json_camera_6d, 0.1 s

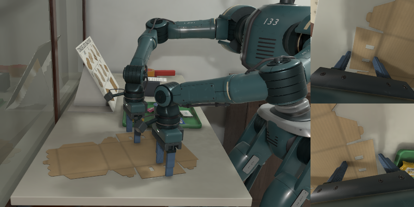R -77 104 1202, -4 96 29, -32 -29 90, 93. L 25 173 981, -5 95 32, -32 -32 89, 66. Base. Camera 471, 4 -95 -29
{"right": {"position": [-0.077, 0.104, 1.202], "rotation": [-0.947, 0.055, -0.317, -0.319, -0.285, 0.904], "gripper": 0.093}, "left": {"position": [0.025, 0.173, 0.981], "rotation": [-0.945, 0.058, -0.322, -0.323, -0.319, 0.891], "gripper": 0.066}, "base": [0.000, 0.000, 0.000]}

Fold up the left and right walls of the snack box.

{"right": {"position": [-0.077, 0.105, 1.201], "rotation": [-0.947, 0.054, -0.317, -0.320, -0.248, 0.914], "gripper": 0.093}, "left": {"position": [0.026, 0.176, 0.978], "rotation": [-0.945, 0.058, -0.322, -0.323, -0.319, 0.891], "gripper": 0.066}, "base": [0.000, 0.000, 0.000]}
